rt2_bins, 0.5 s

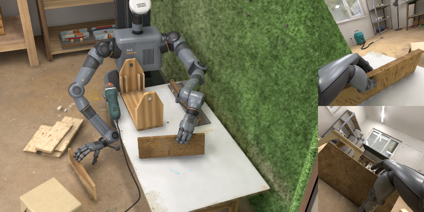R 515 -410 99, 34 -62 -71, 30 -64 71, 96, tips 17 -19 118, 29 109 121, 6 107 124, -18 110 119. L 797 48 413, 4 -38 -92, -95 29 -16, 10, tips 17 -32 124, 25 -58 124, 6 -57 124, -13 -56 121. Base. Camera 2218 -426 1711, -78 20 -59, 24 97 1

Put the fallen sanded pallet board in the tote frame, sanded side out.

0 130 113 138 130 133 156 0 128 133 131 128 125 130 128 125 129 128 126 128 128 128 128 128 128 128 255 128 128 128 128 128 128 128 128 128 128 128 128 128 128 128
